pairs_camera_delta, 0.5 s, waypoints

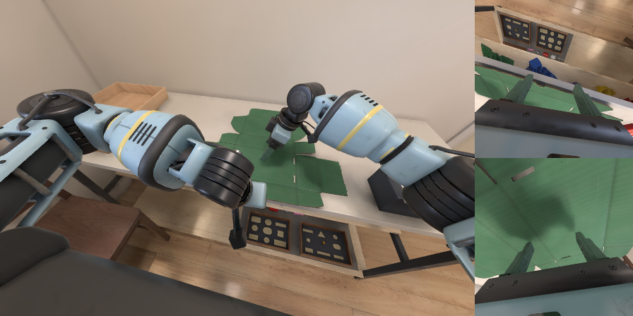R 103 -32 551, -32 56 76, -35 67 -65, 83. L 22 113 419, 20 40 89, -97 -7 25, 79. Base. Camera 429, 0 -67 -74

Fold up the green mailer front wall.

R: position x=-15 y=+5 z=+2 rotation rx=+2.5 ry=-6.8 rz=-4.6 grip=-6 | L: position x=+1 y=+0 z=+0 rotation rx=+0.1 ry=-0.3 rz=+0.0 grip=-9 | base forward=+0 left=+0 turn_left=+0.0
